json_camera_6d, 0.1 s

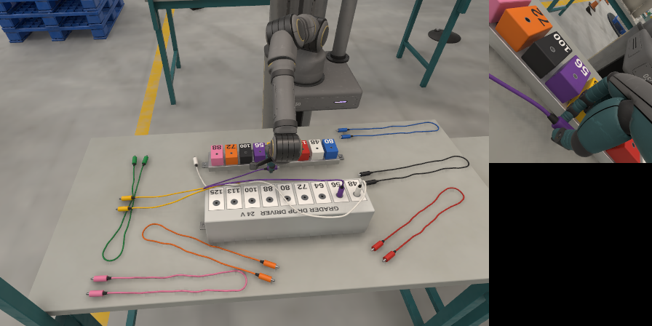R 78 14 958, 3 67 74, -11 -73 67, 2, tips 13 30 104, 15 51 105, 5 38 53. Base. Camera 748, -1 -69 -72
{"arm": {"position": [0.078, 0.014, 0.958], "rotation": [-0.993, 0.102, -0.055, -0.112, -0.734, 0.670], "gripper": 0.002, "thumb": [0.013, 0.030, 0.104], "index": [0.015, 0.051, 0.105], "middle": [0.005, 0.038, 0.053]}, "base": [0.000, 0.000, 0.000]}

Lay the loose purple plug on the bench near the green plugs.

{"arm": {"position": [0.074, 0.005, 0.950], "rotation": [-0.993, 0.102, -0.055, -0.112, -0.734, 0.670], "gripper": 0.000, "thumb": [0.016, 0.045, 0.098], "index": [0.016, 0.036, 0.099], "middle": [0.005, 0.038, 0.053]}, "base": [0.000, 0.000, 0.000]}
